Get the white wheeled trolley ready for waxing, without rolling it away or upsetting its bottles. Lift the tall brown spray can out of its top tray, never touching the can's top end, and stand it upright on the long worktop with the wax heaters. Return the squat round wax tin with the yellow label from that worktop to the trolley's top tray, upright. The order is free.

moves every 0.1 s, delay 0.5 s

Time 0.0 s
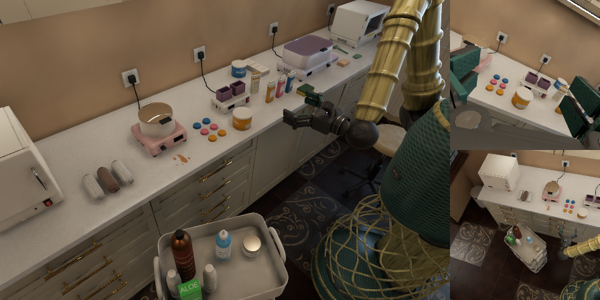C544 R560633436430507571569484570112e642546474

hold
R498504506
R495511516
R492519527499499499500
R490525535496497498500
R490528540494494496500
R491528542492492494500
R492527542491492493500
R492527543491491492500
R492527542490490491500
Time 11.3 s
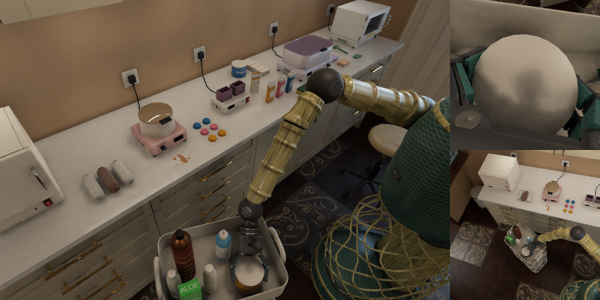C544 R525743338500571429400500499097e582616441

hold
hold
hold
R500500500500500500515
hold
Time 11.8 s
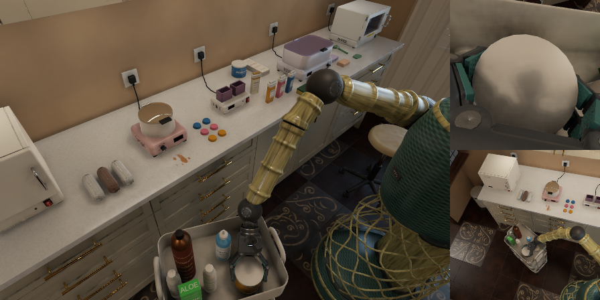C544 R525743338500571429400500499097e582616441

hold
hold
hold
hold
hold
R501486499
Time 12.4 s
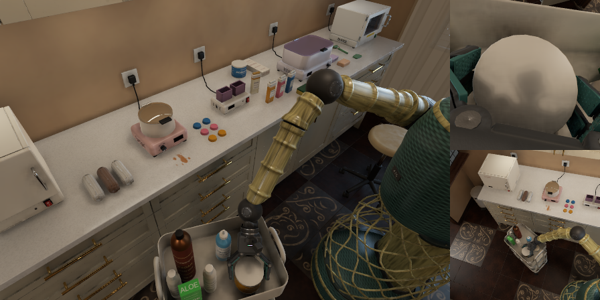C544 R525743338500571429400500499112e582616441

R500472497
R500458495499503500500
R500452494499507500500
R499449496498511500500
R499449496497515501500
R497452500497517501500
R495456504496518501500
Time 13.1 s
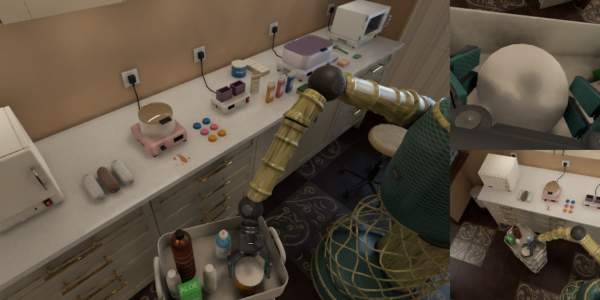C544 R525735337500571429400500500112e585608441

R492460509496517501500
R488465516497517501500
R485472523497518501500
R483479527497518501500
R477485530497517502500
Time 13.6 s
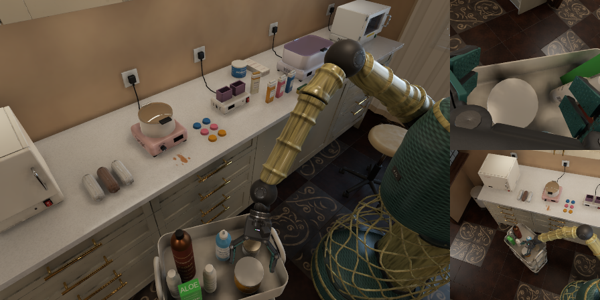C544 R524709336480567429403499526112e594590449

R473488530497517502500
R467492526497518502500
R461495520497518503500
R456501514498517503500
R455506508498515503500
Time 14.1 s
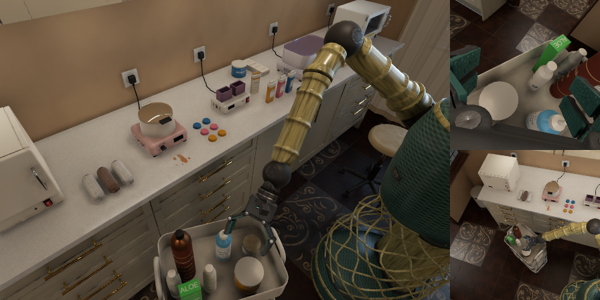C544 R516693346456563436418500557112e592591473

R464509500499511502500
R475510494499507502500
R488507494
R497503497500501501500
hold
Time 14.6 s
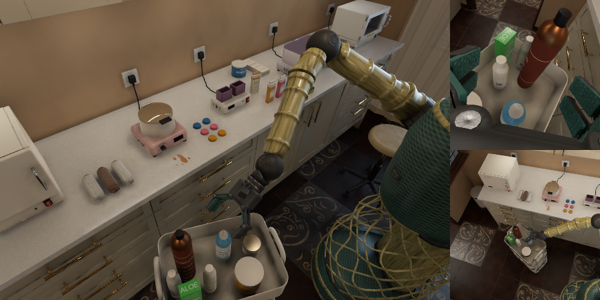C544 R496690358435558451440500580112e584604481

R501499499
hold
hold
R500501499
hold
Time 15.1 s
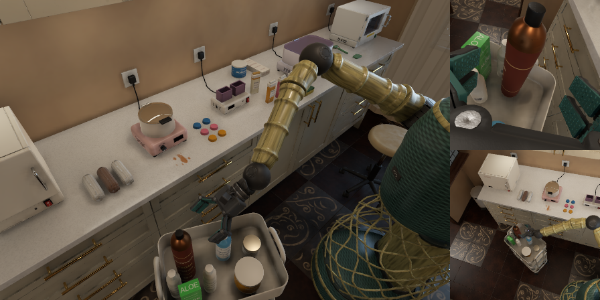C544 R486693357429556457448500585112e582609476

hold
hold
hold
R493505493
R486510486
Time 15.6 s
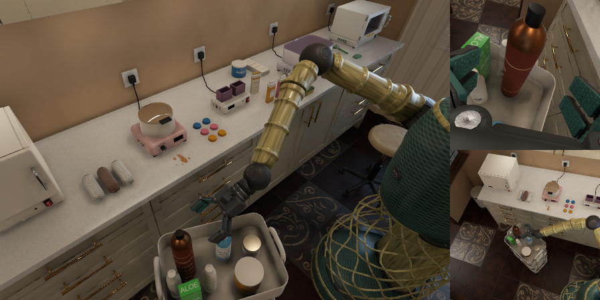C544 R486694357429556457448500585112e581610476

R479517482
R475519481
R475519482
R477517485
R482513489e497513478
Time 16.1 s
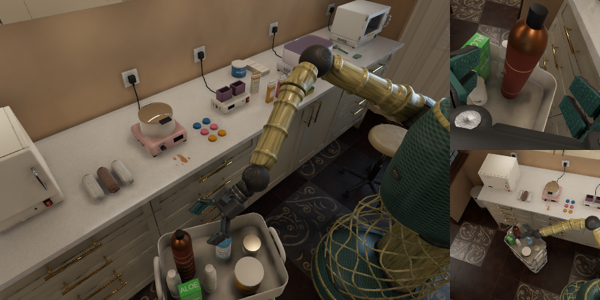C544 R483696354429556457448500585112e580612472

R488509493e498509484
R494504497e499506493
Re499503498
hold
hold
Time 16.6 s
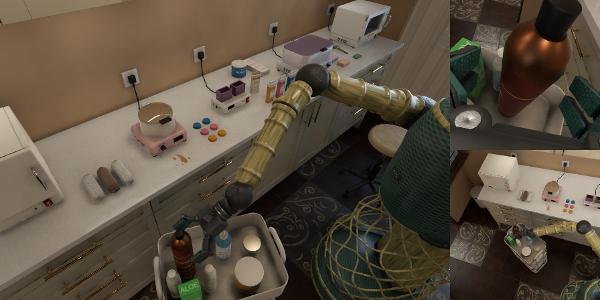C544 R472705345429556457448500585112e577621460

hold
R500500500500500499460
R500500500500500499460
R500499499500500500460
R500499500500500500460
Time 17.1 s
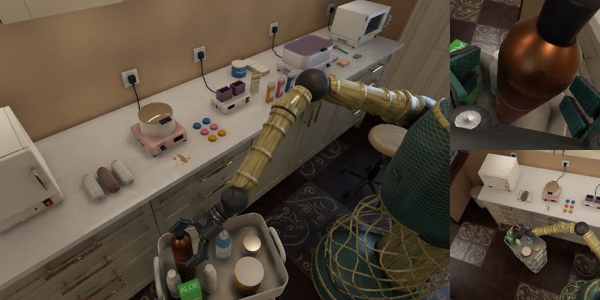C544 R469707344429556457448500585112e577624456

R500500500500500500460
R501500500500500500490
R501500500500500500490
R500500500500500500490
hold
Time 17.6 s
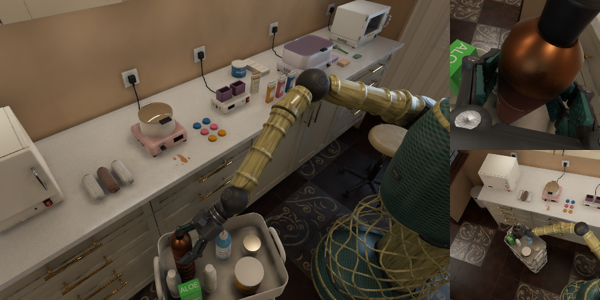C544 R469707344430556457448500585063e577623455

hold
hold
hold
R500486500
R501471500
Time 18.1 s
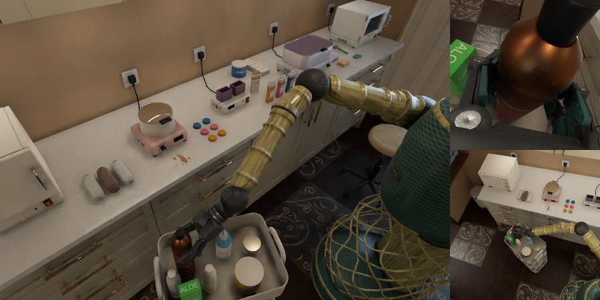C544 R469707344430556457448500585063e577623456

R501455500
R502447500
R501443500
R500444501
R497445506
R494449515
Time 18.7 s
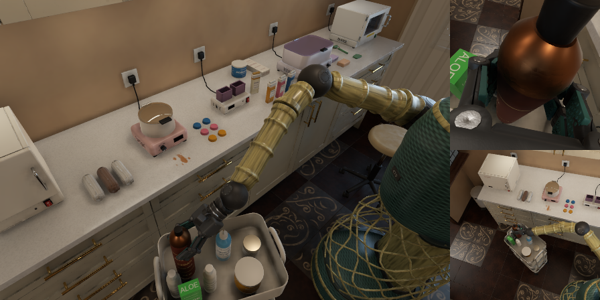C544 R469699344430556457448500585063e578619456

R488462530
R484475543
R481482550
R480484550499502500500
R480486550500504500500
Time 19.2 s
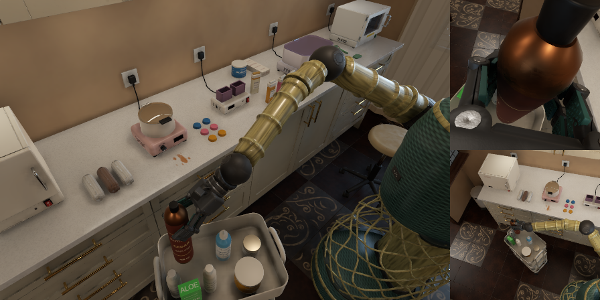C544 R468667347430557457448500585063e585603460

R481488550500505500500
R481491551500507500500
R480493552500508500500
R480496551500508501500e504497516
R479499552500508501500
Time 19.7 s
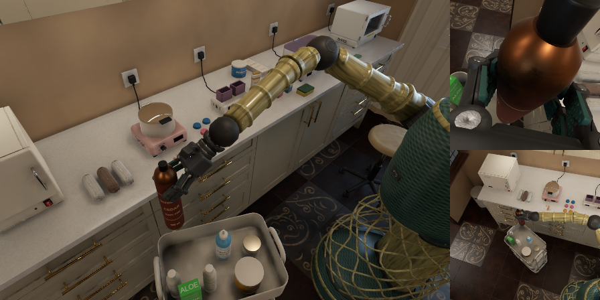C544 R458657372428556459450500587063e584604479

R480502551500508500500
R480504552500508500500
R480506551500507500500
R481507549500506500500
R482512545500505500500
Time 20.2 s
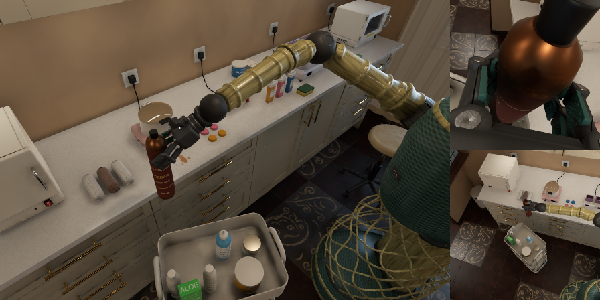C544 R446654401423556469462500593063e586604490

R485518537500503500500
R491522523
R497519508
R501511500
hold
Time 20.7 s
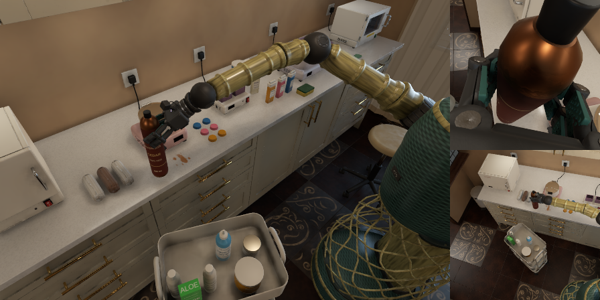C544 R435659428420556478474501596063e585610499

hold
hold
hold
hold
hold
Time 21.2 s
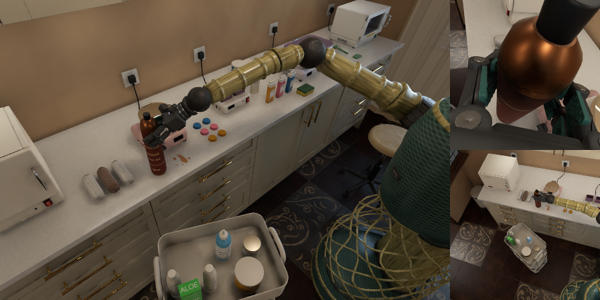C544 R432667434420556479475500597063e584615502

R501497499
hold
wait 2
R501500500
R501502500
R501504500
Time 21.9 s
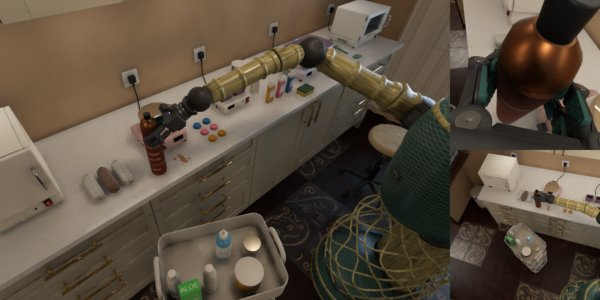C544 R432667434420556479475501597063e584615502

R501504500
R501504500
R501504499
R501499500
R500499500
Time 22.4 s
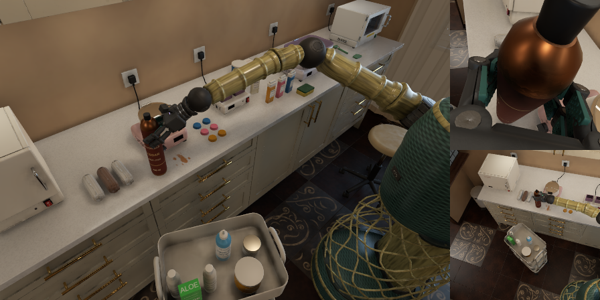C544 R432668434420556479475500597063e584615502

hold
hold
hold
hold
R500499499500500500540
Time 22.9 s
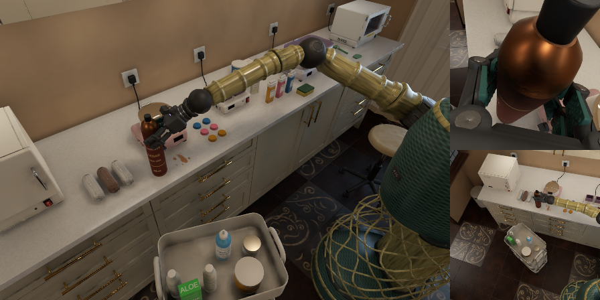C544 R433669434420556479475500597063e584615502

R500499499500501500540
R501499499500501500540
R501500499500500500533
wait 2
R500500500
hold
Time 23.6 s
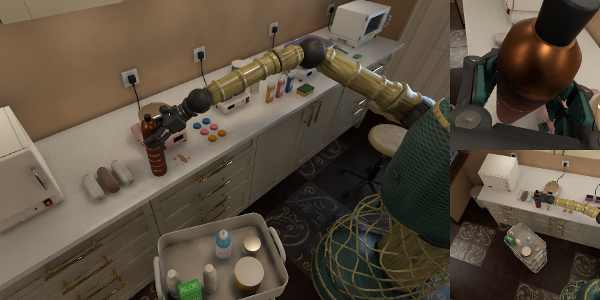C544 R432669434420556479475500597091e584615501

hold
hold
hold
hold
hold
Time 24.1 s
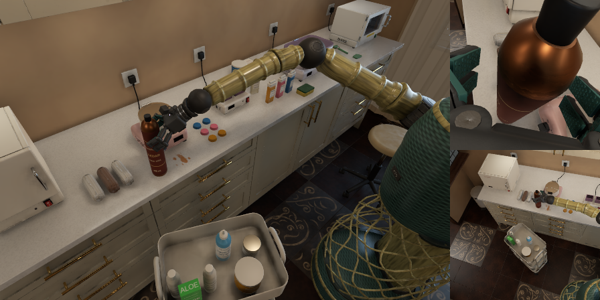C544 R433669434420556479475501597112e584615502

R500500500
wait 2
R513497503
R526494507
R536490510
R541490510
R541492510
R539492510
R534493508
R526495506
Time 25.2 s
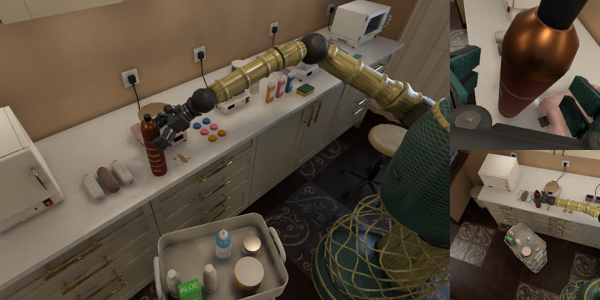C544 R440667436420556479475501597112e589606508

R514498503
hold
hold
hold
hold
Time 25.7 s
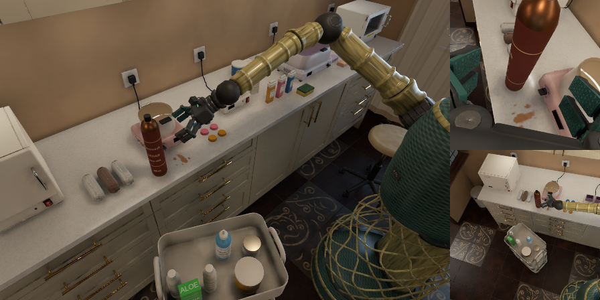C544 R459663441420556479475500597112e600596518

hold
hold
hold
hold
hold
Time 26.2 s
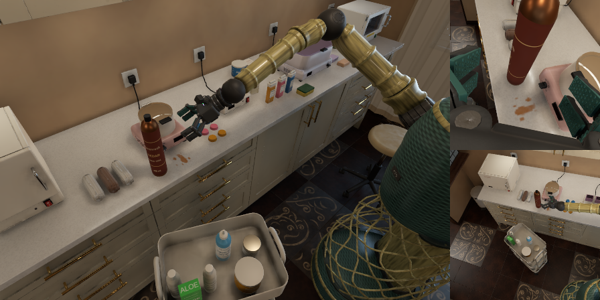C544 R462663442420556479475501597112e602594521

hold
hold
hold
hold
hold
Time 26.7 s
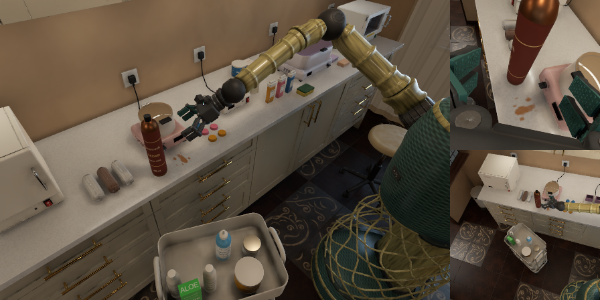C544 R462663442420556479475501597112e602594521

hold
hold
hold
hold
hold
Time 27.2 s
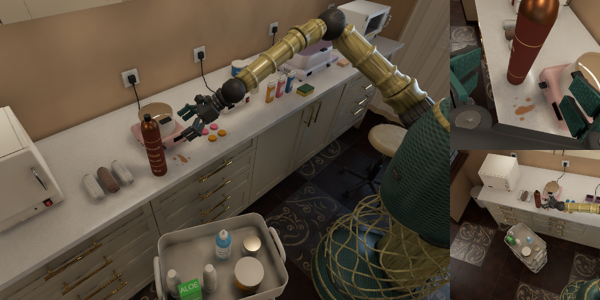C544 R462663442420556479475501597112e602594521

done
